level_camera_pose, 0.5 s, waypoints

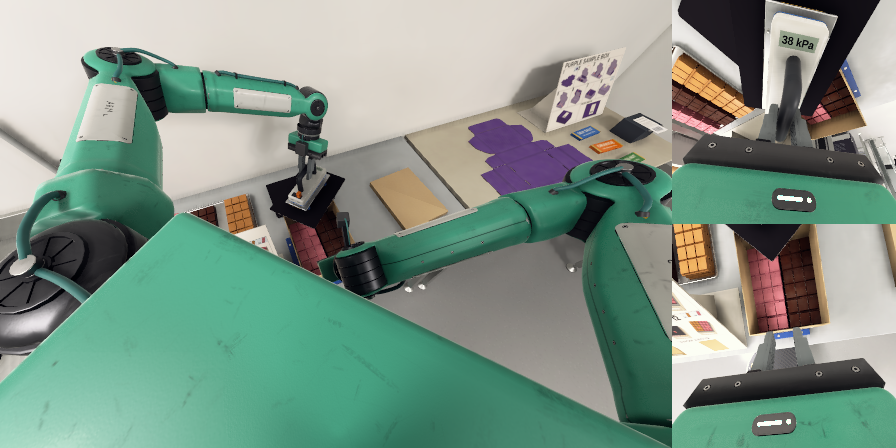R 2 536 222, -19 88 44, 92 0 39, 26. L -100 536 520, -16 93 -33, 90 0 -44, 18. Base. Camera 745, 0 85 52, 100 0 0
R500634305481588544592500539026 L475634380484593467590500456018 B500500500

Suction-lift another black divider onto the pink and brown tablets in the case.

L483633349508593464598499520000
